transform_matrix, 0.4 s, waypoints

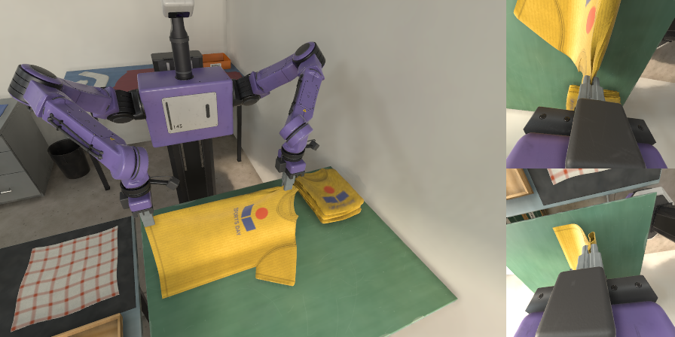R 514 -206 192, 0 0 -100, -100 -1 0, 4. L 511 231 192, 0 0 -100, -100 -1 0, 4. Base. Camera 1051 -118 789, -71 29 -64, 36 93 4
right matrix: 0.012 -1.000 0.000 0.514 -1.000 -0.012 -0.003 -0.206 0.003 0.000 -1.000 0.192; gripper: 0.004
left matrix: 0.007 -1.000 -0.002 0.511 -1.000 -0.007 0.000 0.231 0.000 0.002 -1.000 0.192; gripper: 0.004
base: 0.000 0.000 0.000

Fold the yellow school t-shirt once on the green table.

right matrix: 0.012 -1.000 0.000 0.495 -1.000 -0.012 -0.003 -0.206 0.003 0.000 -1.000 0.227; gripper: 0.002
left matrix: 0.007 -1.000 -0.003 0.493 -1.000 -0.007 0.000 0.231 0.000 0.003 -1.000 0.227; gripper: 0.001
